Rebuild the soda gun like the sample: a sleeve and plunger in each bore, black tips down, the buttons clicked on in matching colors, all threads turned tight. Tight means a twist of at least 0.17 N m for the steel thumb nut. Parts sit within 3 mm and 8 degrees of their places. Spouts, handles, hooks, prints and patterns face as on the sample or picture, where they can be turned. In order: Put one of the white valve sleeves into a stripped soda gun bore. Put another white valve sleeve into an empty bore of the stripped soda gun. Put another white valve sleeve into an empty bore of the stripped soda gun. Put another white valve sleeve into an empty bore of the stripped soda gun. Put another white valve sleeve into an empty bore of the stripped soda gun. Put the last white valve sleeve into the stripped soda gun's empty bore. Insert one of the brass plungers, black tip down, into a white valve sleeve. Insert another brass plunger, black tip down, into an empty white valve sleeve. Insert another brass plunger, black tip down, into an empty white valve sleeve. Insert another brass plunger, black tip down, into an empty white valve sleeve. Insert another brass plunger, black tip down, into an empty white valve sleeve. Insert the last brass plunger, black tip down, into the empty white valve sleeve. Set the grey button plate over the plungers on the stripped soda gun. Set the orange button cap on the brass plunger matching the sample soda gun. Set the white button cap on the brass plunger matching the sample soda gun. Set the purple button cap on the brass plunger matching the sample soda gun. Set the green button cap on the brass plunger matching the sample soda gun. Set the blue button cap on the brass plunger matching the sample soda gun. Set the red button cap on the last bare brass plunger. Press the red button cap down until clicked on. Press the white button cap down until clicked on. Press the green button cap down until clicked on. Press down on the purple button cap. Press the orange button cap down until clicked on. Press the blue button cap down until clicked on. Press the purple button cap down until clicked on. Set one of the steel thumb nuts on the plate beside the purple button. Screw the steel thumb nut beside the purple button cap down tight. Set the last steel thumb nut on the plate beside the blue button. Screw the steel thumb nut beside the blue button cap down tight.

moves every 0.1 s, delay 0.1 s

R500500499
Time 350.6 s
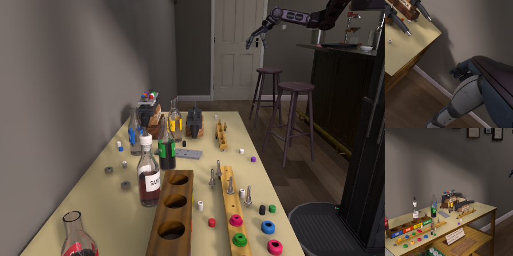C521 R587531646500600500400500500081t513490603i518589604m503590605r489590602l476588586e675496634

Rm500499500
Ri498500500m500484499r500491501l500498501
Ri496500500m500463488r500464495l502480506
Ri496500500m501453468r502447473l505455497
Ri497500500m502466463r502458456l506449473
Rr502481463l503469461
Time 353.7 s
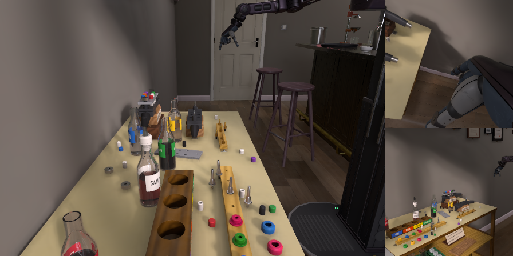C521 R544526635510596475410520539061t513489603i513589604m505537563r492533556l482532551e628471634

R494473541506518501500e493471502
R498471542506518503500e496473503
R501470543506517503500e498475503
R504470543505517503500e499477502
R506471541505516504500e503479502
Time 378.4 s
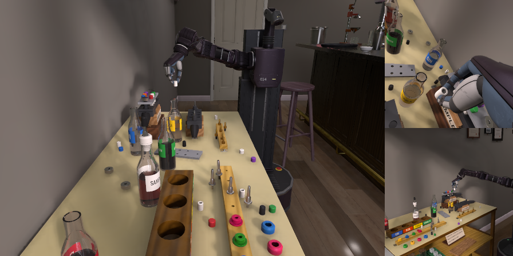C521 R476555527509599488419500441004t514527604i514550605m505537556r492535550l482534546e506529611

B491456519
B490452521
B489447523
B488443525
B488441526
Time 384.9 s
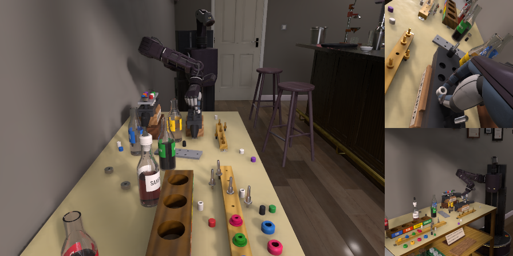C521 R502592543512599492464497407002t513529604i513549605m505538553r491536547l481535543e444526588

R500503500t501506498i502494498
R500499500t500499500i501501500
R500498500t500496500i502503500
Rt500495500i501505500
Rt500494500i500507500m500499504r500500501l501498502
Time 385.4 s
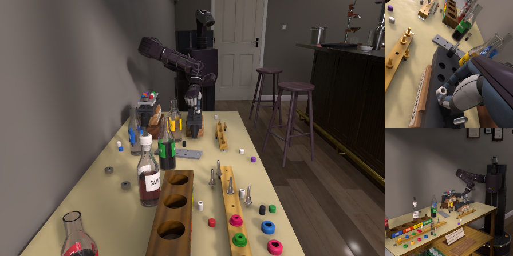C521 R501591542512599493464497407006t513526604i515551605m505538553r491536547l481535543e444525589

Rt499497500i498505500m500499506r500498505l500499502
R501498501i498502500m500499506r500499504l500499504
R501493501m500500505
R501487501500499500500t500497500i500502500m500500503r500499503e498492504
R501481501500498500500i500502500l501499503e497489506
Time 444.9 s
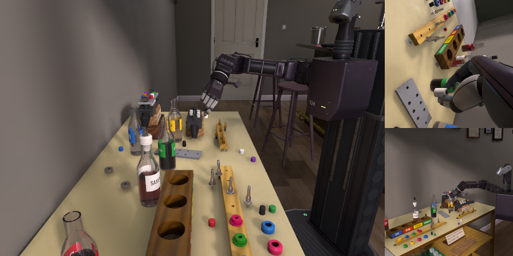C521 R507574487452588503493500400003t513528604i514550605m506537553r492534548l482534544e548544574

R485488550501504500500
R485488549500504500500
R485490549500504500500
R485499547501504500500e517502527
R486512544501504500500e517505525
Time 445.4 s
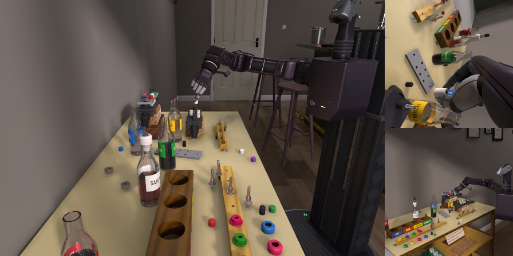C521 R499569514452588506486500401003t513528604i514550605m506537553r492534548l482534544e557544590

R490528532500504500500
R495541518500503500500
R499539507501502500500t503511497m500501499r500501499l500501499
R501528501
R501514499
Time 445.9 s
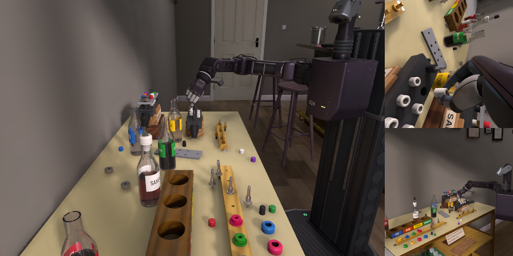C521 R495585527453588510481501402003t514528604i514550605m506538553r492535547l482535543e561551596

R501504499
Rt500512496r499501500
hold
hold
hold
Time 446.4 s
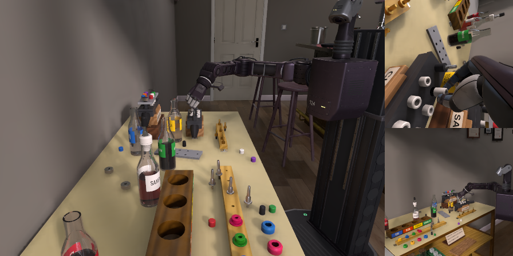C521 R495587527453588510481501402003t514528604i514550605m506538552r491536547l482535543e561551596

R501499498
hold
hold
hold
R501501499499500502500t502518493i503482493m500499501
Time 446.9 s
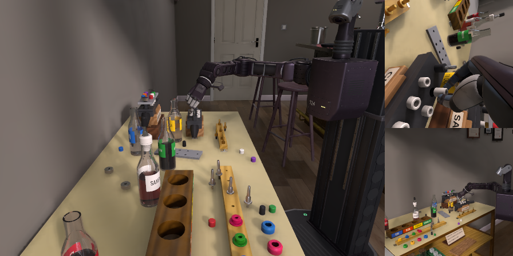C521 R495587527453588510481501402003t514528604i514550605m506538552r491536547l482535543e560551596

R501503499499500503500t503524490i504477489
R501505500t503524489i503476488
R501505500500500501500t504525489i502475488
R501507499i504476488m500501499
R501508499
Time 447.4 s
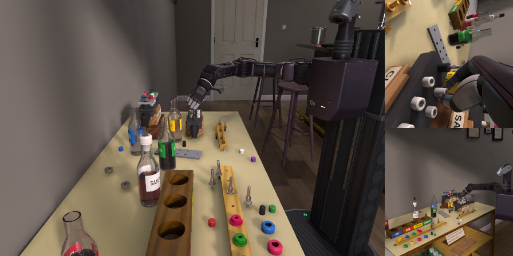C521 R495590526451586509481499402002t514529604i513550605m506538553r491536547l482535543e561553597

R501510500
R501510500
R501508499
hold
hold
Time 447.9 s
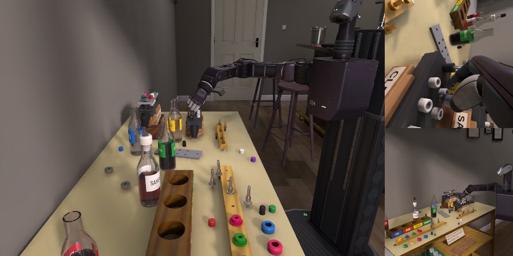C521 R495592527450586508481498402003t512529604i513550605m506538552r491536547l482535543e561554597

R500503499t502513495i502487495
R500499499t501500500i500499500
R501498499t500498500i500502500
R501498499t500496500i500504500
Rt500495500i500506500m500500502r500500501l500500501
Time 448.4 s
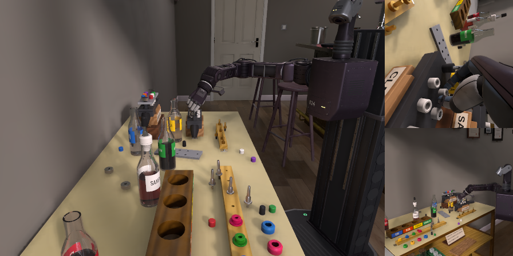C521 R495591526451587509481499402007t512526604i513552605m506538552r491536547l482535543e561554597

Rm500497504r501497503l501498502
R501498500m500500505r500499505l501498504
R501493499m500500505r500499503l500499503
R502487499t500498500i499503500m499500505r500500502
R505482500500499498500i499503500r500500502l500500503
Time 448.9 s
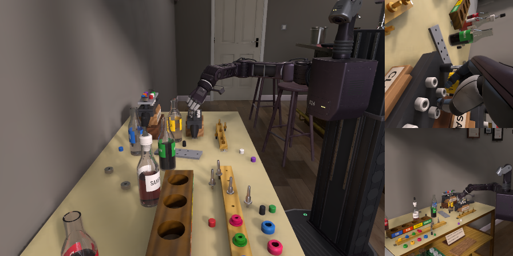C521 R495589527451587509481499402013t512522604i513557605m506537559r492534552l482533547e561553597

R511480502500498494500m500499503
R525485507499497490500m500500502r500500502
R538495511499496487500r500500502
R545502513499495485500i500499500l501500501
R546507513499495484500
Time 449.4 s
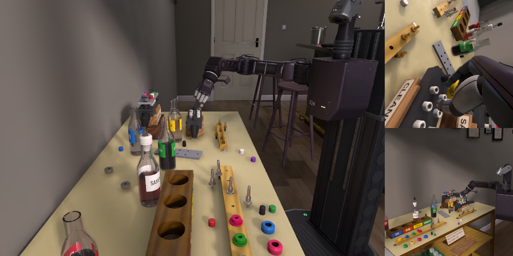C521 R510584531467594505487501401015t512520604i512559605m505536562r492534555l482533549e567550603

R545511513498495484500r500500501
R544516513498495484500
R538525511499495483500e516502513
R531532508499495484500
R518531504499496489500
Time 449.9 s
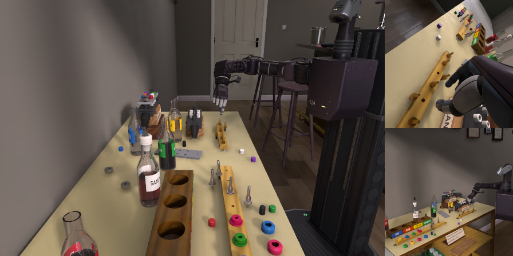C521 R532595537495600500496500400015t512520604i512559605m505536562r492534556l482533550e576552610

R506524501500498494500
R501513500
hold
R501500499500500500500
hold
R500501499
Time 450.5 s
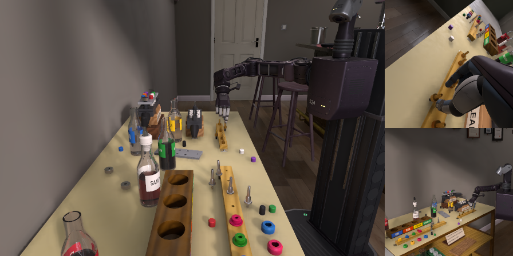C521 R534601538500600500498500400015t512520604i512559605m505536562r492534556l482533550e575554610

R500507499
R501513499
R501515499
R501513499
R500510499
